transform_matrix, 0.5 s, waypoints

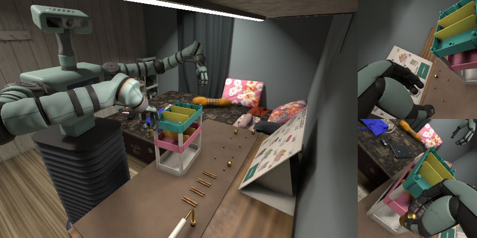R 491 -109 1059, 0 0 -100, 25 97 0, 11, tips 12 27 104, 19 50 105, 3 51 105. L 590 305 1127, 5 -7 -100, -58 81 -9, 30, tips 13 -18 104, 18 -61 105, 3 -61 105. Base. Camera 786 -606 1374, -31 84 -44, 94 33 -2
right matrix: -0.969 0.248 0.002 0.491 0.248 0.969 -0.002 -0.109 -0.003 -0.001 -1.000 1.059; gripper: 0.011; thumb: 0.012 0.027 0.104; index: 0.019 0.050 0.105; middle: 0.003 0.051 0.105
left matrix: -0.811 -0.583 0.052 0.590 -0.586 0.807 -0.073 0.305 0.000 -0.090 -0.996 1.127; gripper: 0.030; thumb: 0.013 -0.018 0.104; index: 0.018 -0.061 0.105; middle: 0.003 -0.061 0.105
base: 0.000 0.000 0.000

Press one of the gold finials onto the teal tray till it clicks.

right matrix: -0.986 0.167 -0.003 0.474 0.167 0.986 -0.001 -0.047 0.003 -0.002 -1.000 1.121; gripper: 0.000; thumb: 0.015 0.043 0.099; index: 0.017 0.040 0.102; middle: 0.003 0.045 0.103
left matrix: -0.811 -0.583 0.052 0.590 -0.585 0.807 -0.073 0.305 0.000 -0.090 -0.996 1.127; index: 0.018 -0.062 0.105; middle: 0.003 -0.060 0.105
